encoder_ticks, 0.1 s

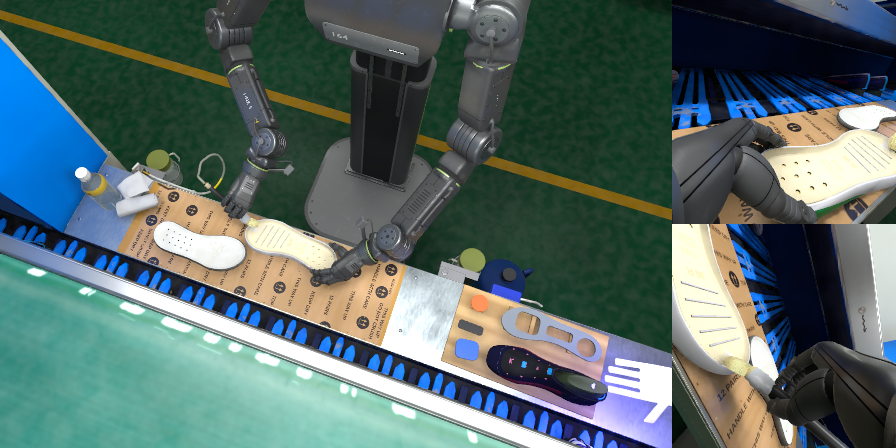R joints -7 35 -40 105 -40 -58 52, 413 -244 70, 30 -46 -84, 95 18 24, 10, tips 13 28 105, 18 52 105, 4 50 105, -10 46 102, -23 47 92. L joints 8 11 -29 67 80 -31 -17, 449 3 26, -13 -75 -65, -98 18 -1, 70, tips 14 2 105, 18 -79 106, 4 -81 106, -10 -80 102, -24 -79 90. Torso joints 853. Base. Camera 781 188 1252, -33 -14 -93, -34 94 -2
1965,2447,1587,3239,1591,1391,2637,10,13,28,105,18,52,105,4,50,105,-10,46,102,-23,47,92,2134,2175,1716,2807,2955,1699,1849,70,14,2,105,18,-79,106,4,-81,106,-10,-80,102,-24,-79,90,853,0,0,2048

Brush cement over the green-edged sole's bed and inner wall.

1986,2442,1594,3219,1608,1397,2628,0,10,48,97,17,39,100,3,47,104,-10,42,100,-23,47,92,2137,2173,1717,2800,2960,1694,1845,55,13,-13,106,18,-71,107,4,-77,106,-10,-77,102,-27,-79,91,853,0,0,2048
